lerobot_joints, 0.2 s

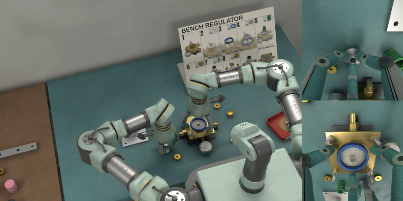R joints 94 13 -97 94 -118 101 80, 481 -2 73, 0 0 -100, -87 50 0, 77, tips 0 -46 147, 40 23 147, -40 23 147. L joints 84 38 -92 115 -130 104 75, 439 152 26, 0 0 -100, 87 50 0, 14, tips 0 15 146, 13 -7 146, -14 -8 146. Torso joints 296. Base. Camera -473 340 1523, 61 -10 -79, -26 -96 -7
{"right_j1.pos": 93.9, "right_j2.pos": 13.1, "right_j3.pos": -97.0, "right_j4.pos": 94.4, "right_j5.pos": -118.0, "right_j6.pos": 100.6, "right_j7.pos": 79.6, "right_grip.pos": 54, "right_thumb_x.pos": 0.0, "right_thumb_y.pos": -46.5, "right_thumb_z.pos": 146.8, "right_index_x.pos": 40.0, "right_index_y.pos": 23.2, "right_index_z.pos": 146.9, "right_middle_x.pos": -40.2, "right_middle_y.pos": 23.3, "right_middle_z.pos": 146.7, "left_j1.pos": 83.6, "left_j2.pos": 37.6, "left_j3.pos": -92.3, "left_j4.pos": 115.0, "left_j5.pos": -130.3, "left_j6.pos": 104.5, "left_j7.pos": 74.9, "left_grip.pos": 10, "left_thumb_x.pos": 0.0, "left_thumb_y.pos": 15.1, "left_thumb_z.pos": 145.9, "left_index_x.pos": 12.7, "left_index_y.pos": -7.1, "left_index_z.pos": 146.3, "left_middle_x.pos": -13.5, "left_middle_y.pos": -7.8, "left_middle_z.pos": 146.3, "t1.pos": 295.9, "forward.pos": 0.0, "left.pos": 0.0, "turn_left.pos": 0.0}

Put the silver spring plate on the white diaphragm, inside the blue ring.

{"right_j1.pos": 96.8, "right_j2.pos": 13.8, "right_j3.pos": -96.0, "right_j4.pos": 94.5, "right_j5.pos": -116.0, "right_j6.pos": 102.8, "right_j7.pos": 77.8, "right_grip.pos": 50, "right_thumb_x.pos": 0.0, "right_thumb_y.pos": -42.9, "right_thumb_z.pos": 146.3, "right_index_x.pos": 36.5, "right_index_y.pos": 21.2, "right_index_z.pos": 146.4, "right_middle_x.pos": -36.7, "right_middle_y.pos": 21.3, "right_middle_z.pos": 146.2, "left_j1.pos": 87.0, "left_j2.pos": 34.3, "left_j3.pos": -90.8, "left_j4.pos": 113.5, "left_j5.pos": -127.8, "left_j6.pos": 107.5, "left_j7.pos": 75.0, "left_grip.pos": 0, "left_thumb_x.pos": 0.0, "left_thumb_y.pos": 12.2, "left_thumb_z.pos": 145.1, "left_index_x.pos": 8.8, "left_index_y.pos": -4.8, "left_index_z.pos": 144.2, "left_middle_x.pos": -9.2, "left_middle_y.pos": -5.4, "left_middle_z.pos": 144.0, "t1.pos": 296.0, "forward.pos": -0.1, "left.pos": 0.0, "turn_left.pos": 0.0}
